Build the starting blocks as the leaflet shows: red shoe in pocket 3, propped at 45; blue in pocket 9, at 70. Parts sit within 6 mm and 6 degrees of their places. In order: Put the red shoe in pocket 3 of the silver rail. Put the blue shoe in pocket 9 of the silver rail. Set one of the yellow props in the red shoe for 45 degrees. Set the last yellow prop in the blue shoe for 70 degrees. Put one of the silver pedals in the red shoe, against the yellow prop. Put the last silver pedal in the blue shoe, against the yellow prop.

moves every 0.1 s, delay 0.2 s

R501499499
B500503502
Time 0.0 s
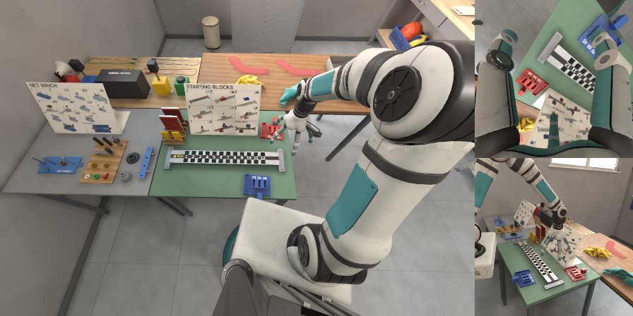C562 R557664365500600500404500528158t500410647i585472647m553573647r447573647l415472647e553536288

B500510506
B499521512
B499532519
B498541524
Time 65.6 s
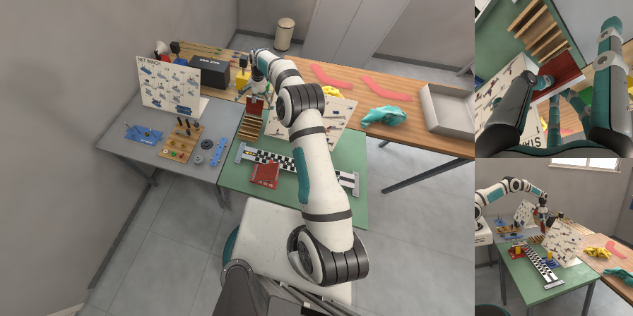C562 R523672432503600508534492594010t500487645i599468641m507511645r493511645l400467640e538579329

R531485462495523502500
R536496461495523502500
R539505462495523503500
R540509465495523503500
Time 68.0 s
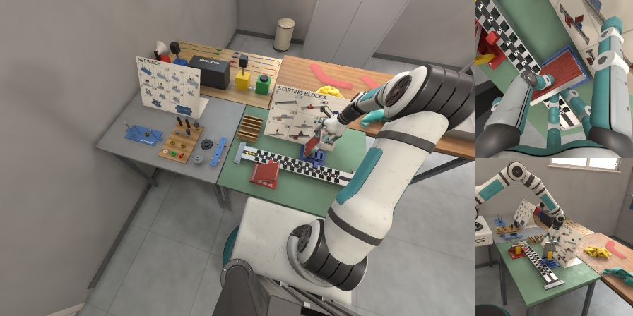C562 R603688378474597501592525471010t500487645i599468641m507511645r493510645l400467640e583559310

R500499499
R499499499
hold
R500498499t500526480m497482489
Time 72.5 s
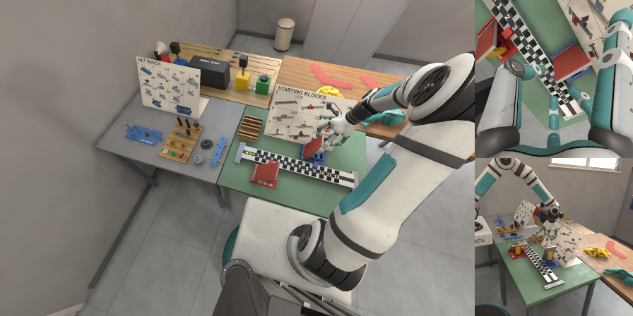C562 R598670367479598507594522474060t500461646i606465635m522530646r478530646l391465633e575543294

R482483489499500496500t500488500m507510500r493510500l497499497
R490486494499500498500t500488500i504499497m507510500r493510500
R496490497t500491500i504499496m506509500r494508500
R500495498i503499497
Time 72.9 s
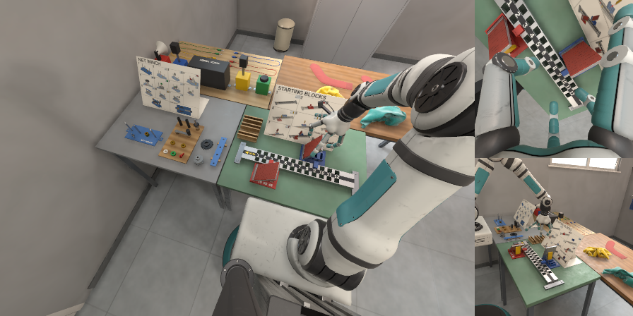C562 R590663363486599505595515473088t500447646i610464632m530542646r470542646l387463629e567537287

Ri503499497
Rt500499500m501501500
hold
R500499499i503499497
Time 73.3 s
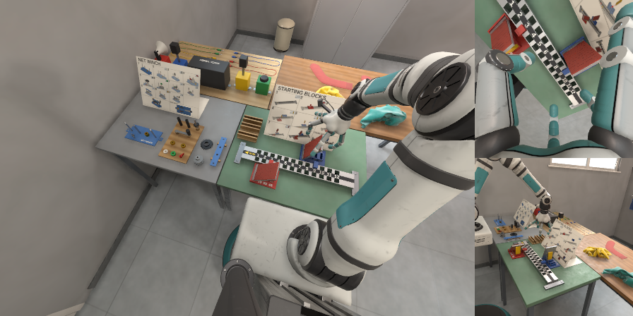C562 R590662362486599504595515473100t500442646i611464631m534547646r466547646l387463629e567536286

hold
hold
hold
hold
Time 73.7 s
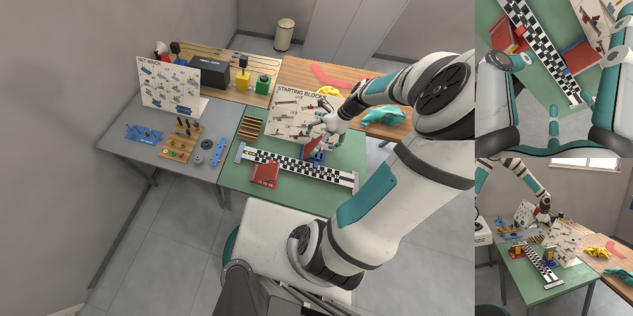C562 R590662362486599504595515473100t500442646i611464631m534547646r466547646l387463629e567536286

hold
hold
hold
hold
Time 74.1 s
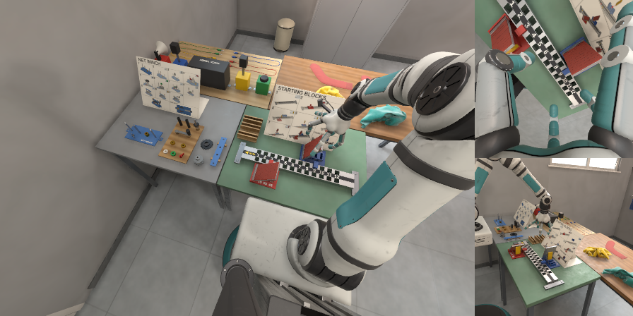C562 R590662362486599504595515473100t500442646i611464631m534547646r466547646l387463629e567536286

done
